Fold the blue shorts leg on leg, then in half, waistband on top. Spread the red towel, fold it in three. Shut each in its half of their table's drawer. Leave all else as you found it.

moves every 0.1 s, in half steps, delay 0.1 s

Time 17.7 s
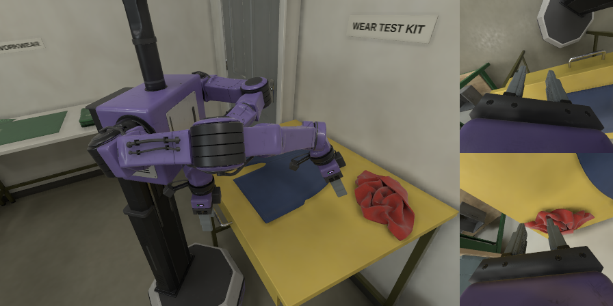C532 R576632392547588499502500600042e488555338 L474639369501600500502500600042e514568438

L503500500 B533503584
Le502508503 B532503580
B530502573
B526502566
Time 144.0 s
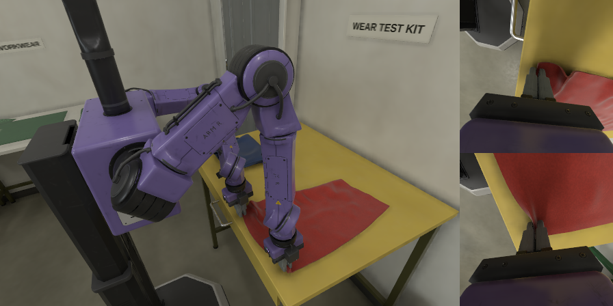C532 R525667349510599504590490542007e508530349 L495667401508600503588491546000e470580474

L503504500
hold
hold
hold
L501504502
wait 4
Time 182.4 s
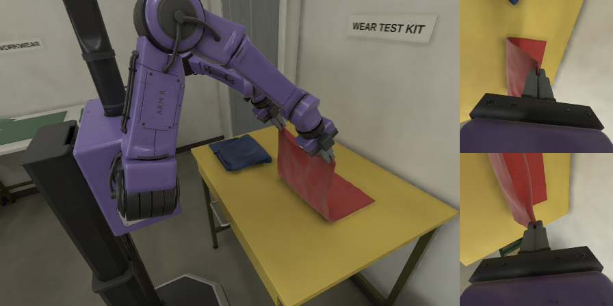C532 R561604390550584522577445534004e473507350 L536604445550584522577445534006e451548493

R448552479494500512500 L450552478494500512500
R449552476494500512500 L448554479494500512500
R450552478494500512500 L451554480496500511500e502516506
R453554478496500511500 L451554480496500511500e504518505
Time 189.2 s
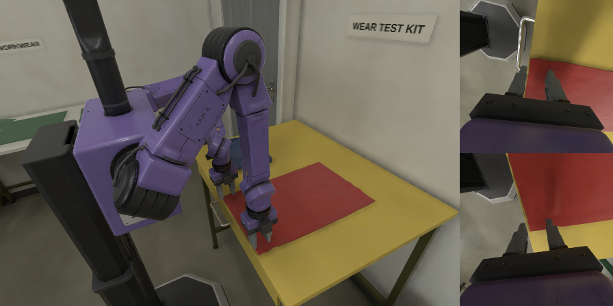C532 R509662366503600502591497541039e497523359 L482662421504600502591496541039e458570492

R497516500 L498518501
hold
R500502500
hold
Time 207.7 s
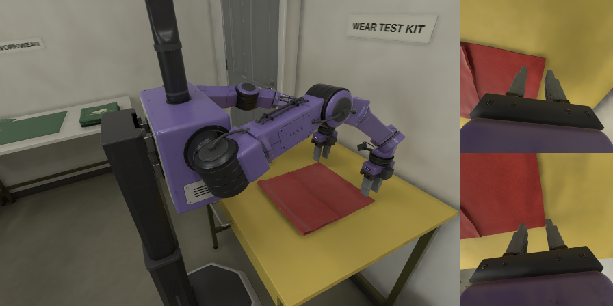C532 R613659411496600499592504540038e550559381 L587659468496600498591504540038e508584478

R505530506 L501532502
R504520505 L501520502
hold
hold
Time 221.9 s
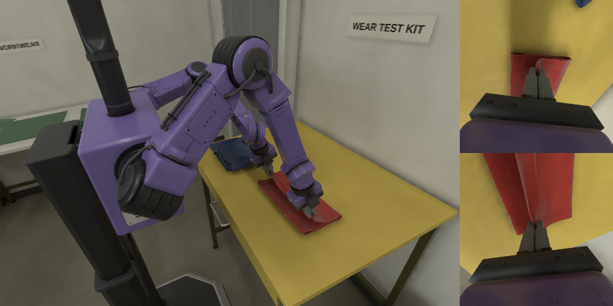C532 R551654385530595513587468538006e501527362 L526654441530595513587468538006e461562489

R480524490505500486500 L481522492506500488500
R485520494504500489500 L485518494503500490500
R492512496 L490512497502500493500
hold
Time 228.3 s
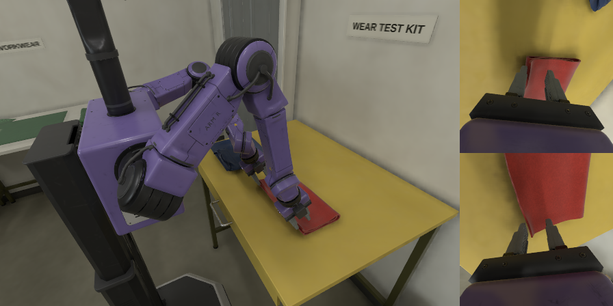C532 R543658381534593515585463537038e502527361 L519658438534593515585463537038e462562489

R455478482490500523500 L455476482490500523500e489484509
R454466480488500524500 L454466480490500526500e486480511
R455452482490500526500 L456450479490500526500e485474509
R461438482490500523500 L460438481491500525500
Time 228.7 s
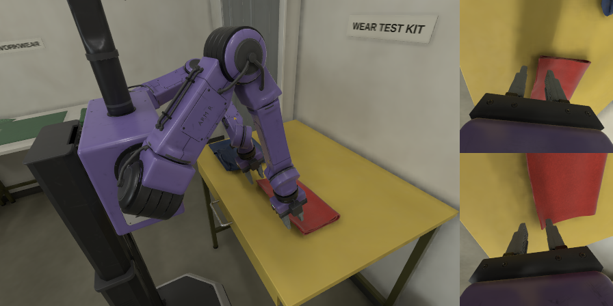C532 R536654378522597509589477539038e497523360 L511654434521597509589477539038e460560490

R468430485492500522500 L469428486492500522500
R477428490492500519500 L476428488492500519500
R485436494494500515500 L484436492493500513500
R492448496495500509500 L492448496496500511500e486480505
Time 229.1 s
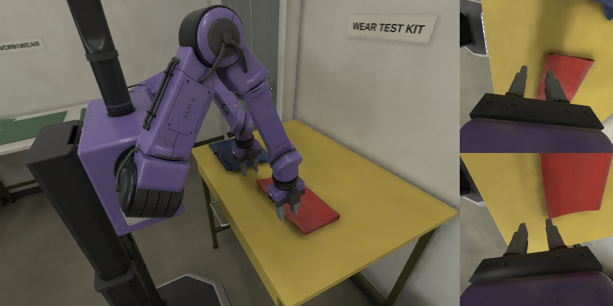C532 R530642376510599504591489540038e488515358 L506642432509599505591490540038e457554492

R496468498 L496468498
hold
hold
hold
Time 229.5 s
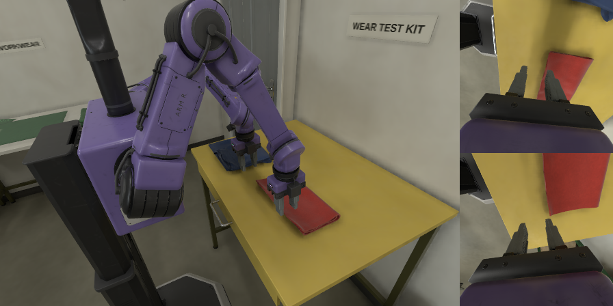C532 R529637375507600503591493540038e483512356 L505637432506600503592493540038e455551492

hold
hold
B498500497
B494500488
B488500473
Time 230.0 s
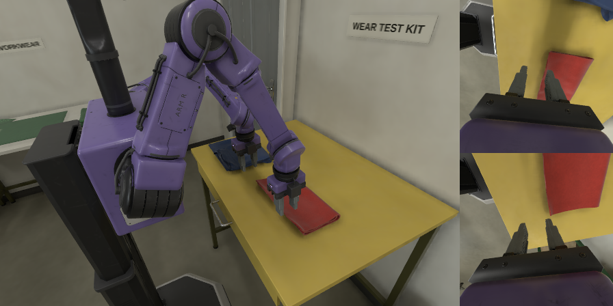C532 R529637375507600503592493540038e483512356 L505637431506600503592494539038e455551492

B481501458
R497498492 L498498494 B475501446
B470502437
B466502429
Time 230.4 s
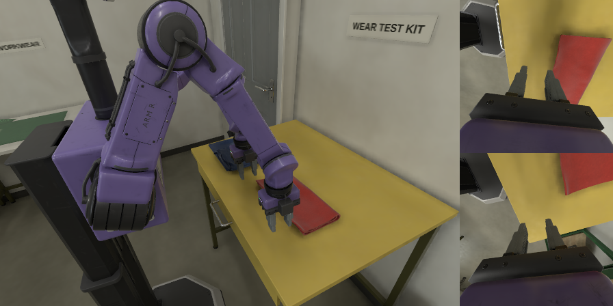C532 R520637357507600502596493528038e473512346 L503637416506600502596494528038e460551485

B463503423
B462503421
L499498498 B463503422
B465502426
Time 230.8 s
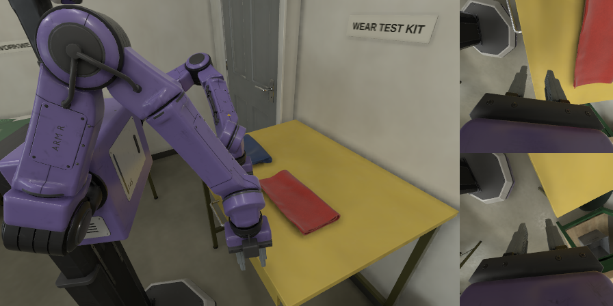C532 R497637330507600500600493506038e450512330 L494637391506600501600494506038e467551468

B467502432
L502500503 B471502439
B476501449
B482501463
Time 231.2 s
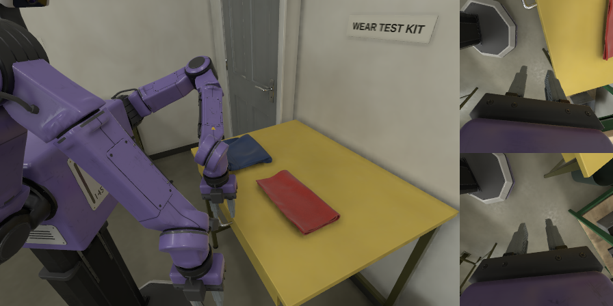C532 R473637311507600499599493487038e426512319 L482637371507600500599493487038e470551451

L502502503 B489501477
R505502504 L504502505 B495500491
B496500507
B491500521
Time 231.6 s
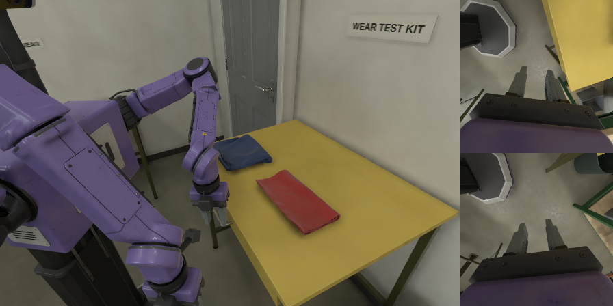C532 R466637306507600499598493482038e417512317 L477637367507600500598493481038e470551445

R500498503 B484500535
R495496504 L494496505 B477499549
R494494505 B471499561
B467498570
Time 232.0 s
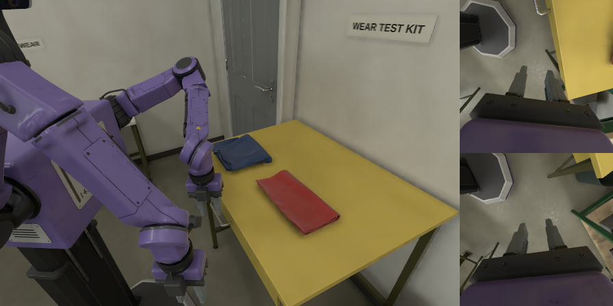C532 R466637318507600499599493492038e416512322 L471637379506600500599494492038e458551454

B464498575
R501500502 L500500500 B462498580
B462497580
L497500500 B463497580
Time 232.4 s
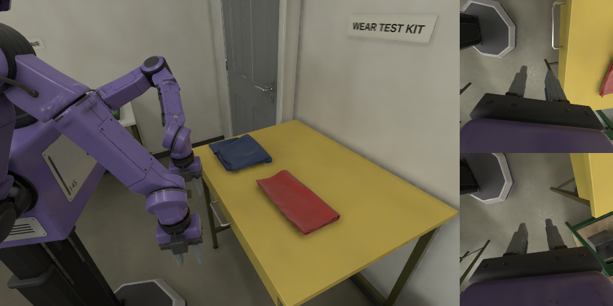C532 R462637340507600501599493513038e412512333 L453637401506600501599494513038e426551471

B465498574
B468498565
R502502496 B473498557
L503500498 B478499545
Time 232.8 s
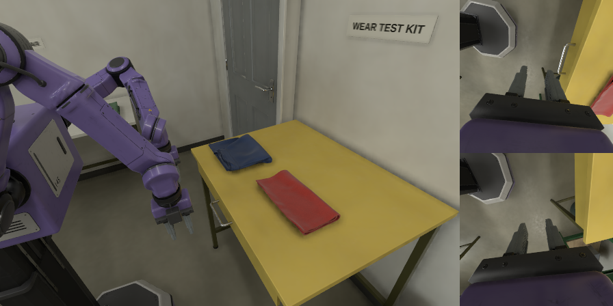C532 R453636360507600502594493533038e406512343 L432637418506600503594493533038e391551481

L503500498 B485499530
R503502498 B492500515
R505502496 L505500496
L506502498500500500500
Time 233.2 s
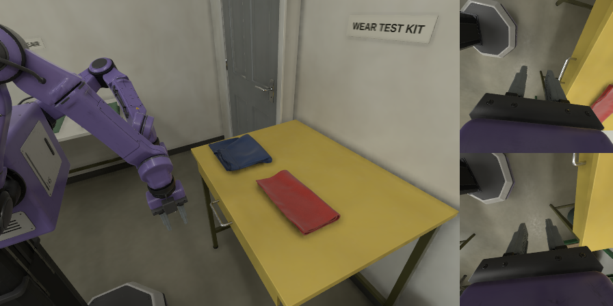C532 R448636367507600503591493540038e402512348 L423636423506600503591493540038e374551483

hold
hold
hold
hold
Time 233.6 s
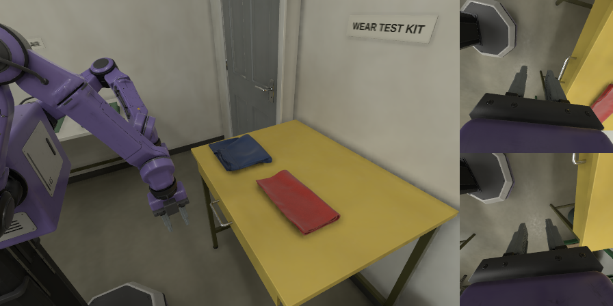C532 R449637366507600503591493540038e402512347 L425637423506600503591493540038e374551483

hold
R500500500
hold
hold
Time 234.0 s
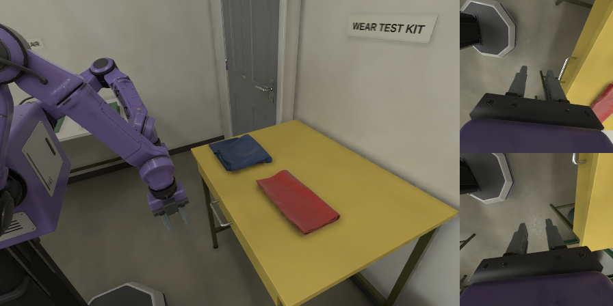C532 R449637366507600503591493540038e402512347 L425637422506600503591493540038e374551483

L502502499
L511510494502500493500
L526522488506500488500
L544538478510500480500
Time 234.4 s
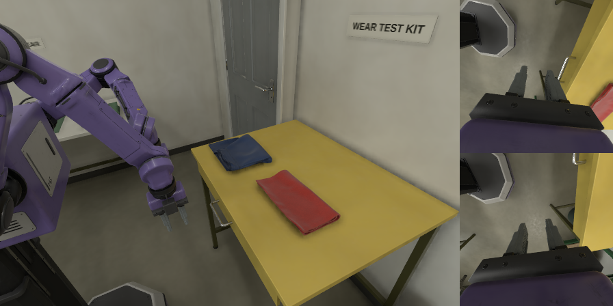C532 R449637366507600503591493540038e402512347 L425638422508600504591491540038e375551483

L562552472512500473500
L569560469514500466500e551528445
L572562472515500463500e548532445
L567562478513500462500e542534450
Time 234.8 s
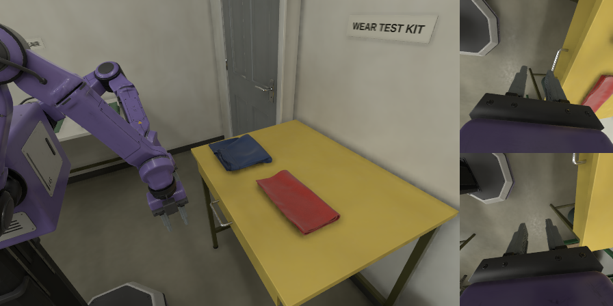C532 R449637366507600503591493540038e402512347 L435646418523597511589475539038e382553475

L565560485513502462500e539540449
L562562495513502465500
L560566502513500467500
L559572507511500471500
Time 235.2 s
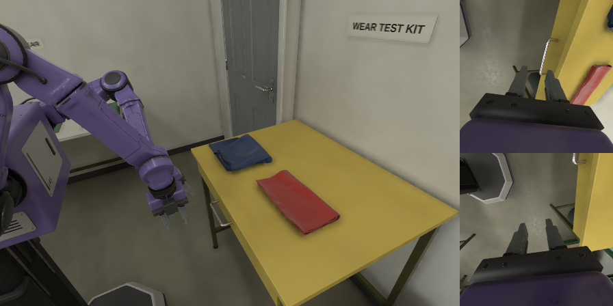C532 R449637366507600503591493540038e402512347 L447657415542589519581454535038e389560467

L557576511510500474500e523564462
L555578513510500477500e518574468
L554576514510500477500
L545566513508500481500
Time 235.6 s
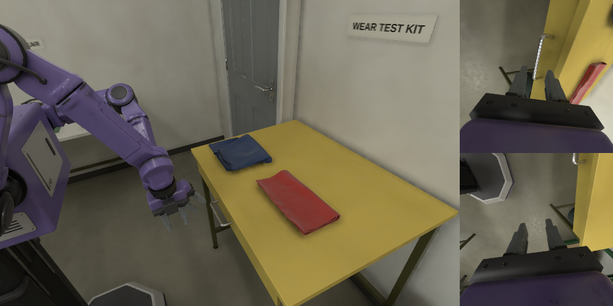C532 R449637366507600503591493540038e402512347 L456670417554580524574441532038e393570460

L534550511506502485500
L521530507504502489500
hold
L501504502500500497500
